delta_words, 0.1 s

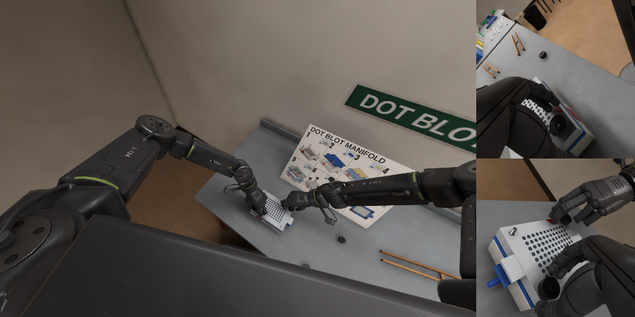R 222 669 194, 0 100 0, -98 0 20, 36, tips 13 15 104, 20 63 105, 5 64 105, -9 33 56, -18 33 50. L 67 670 199, -2 100 1, -71 -2 70, 66, tips 13 0 105, 20 -78 105, 6 -78 105, -9 -34 56, -18 -33 49. Base. Camera 748, 0 83 55, 100 0 0

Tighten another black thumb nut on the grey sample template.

R right 1 down 1 close 4t500504499i500497499m500498500r500500499l500500500 L near 1 ccw 22 tipright 1 close 1t500499500i500500500m500500500r500500499l500500500 B500500500
